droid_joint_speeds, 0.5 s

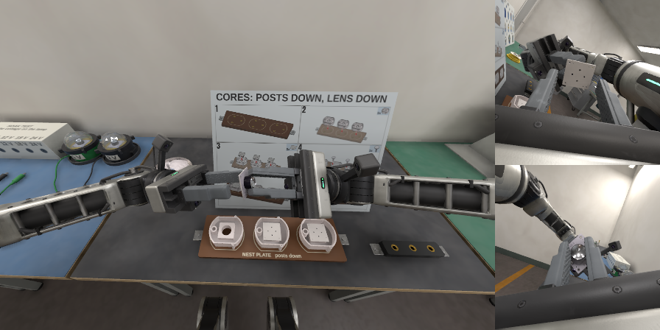R joints 70 58 -99 125 22 44 -168, 281 -15 1013, -18 94 30, 86 0 50, 20. L joints 46 59 -73 122 2 45 -91, 290 29 998, -17 -94 29, -85 29 44, 52. Torso joints 341. Base. Head 0 46. Camera 121 0 1215, 70 0 -72, 0 -100 0

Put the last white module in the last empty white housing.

[0.00, 0.00, 0.00, 0.00, 0.00, 0.00, 0.00, 1.00, 0.02, -0.08, 0.00, 0.05, -0.02, -0.13, 0.02, 0.53, 0.000, 0.000, 0.000, 0.000, 0.00, 0.00]
